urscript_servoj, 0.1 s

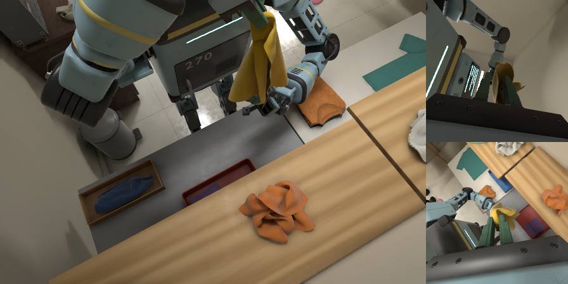R joints 136 18 -55 84 120 -103 26, 325 -16 718, 14 49 -86, 89 -45 -11, 11. L joints 40 35 -67 120 23 47 -152, 285 4 411, -1 -63 78, 100 -2 0, 25. Torso joints 500. Base. Camera 610 -234 1045, -35 13 -93, 47 88 -6
servoj([2.3715, 0.3191, -0.9598, 1.4617, 2.0858, -1.7935, 0.4489]) # right
rq_move(230) # right
servoj([0.7064, 0.6089, -1.1617, 2.0932, 0.3967, 0.8180, -2.6567]) # left
rq_move(198) # left
set_torso([0.500])
set_base([0.000, 0.000, 0.0000])

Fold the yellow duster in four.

rq_move(236) # right
rq_move(203) # left
